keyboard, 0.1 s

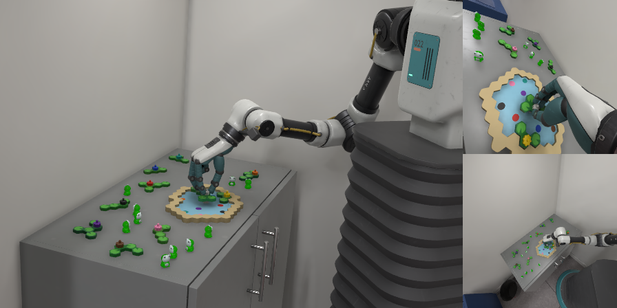R -27 564 1442, -2 100 -5, -94 -4 -33, 9, tips 15 31 124, 24 54 126, 6 54 125, -10 43 56, -22 42 51. Base. Camera 607, 2 31 95, 100 -7 0

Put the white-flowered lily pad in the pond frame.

> f3 x9
